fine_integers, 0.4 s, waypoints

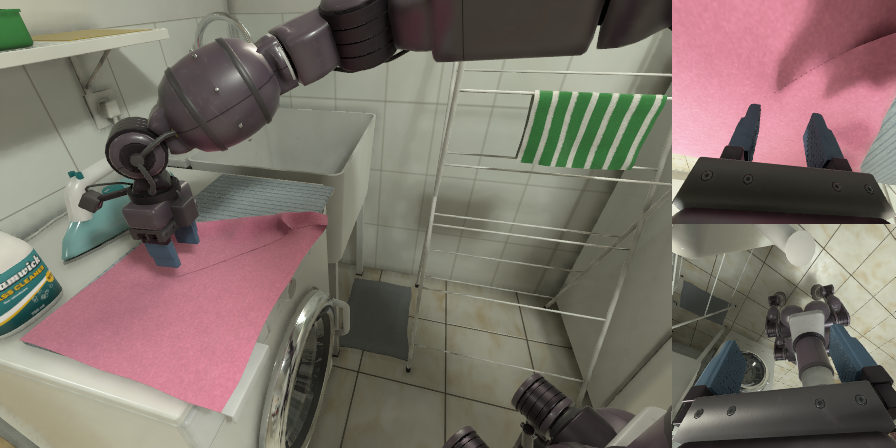R 453 73 1070, 0 0 -100, 0 -100 0, 94. L -479 608 920, 0 0 -100, 63 78 -1, 50. Camera -451 108 1260, 39 72 -58, 87 -49 -2
45334,7318,106960,-31416,11,12,9400,-47942,60772,91976,-10439,-29621,86,5003

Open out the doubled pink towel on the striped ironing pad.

45334,7299,106962,-31416,16,7,9400,-47830,62573,87709,-11211,-29336,85,4603
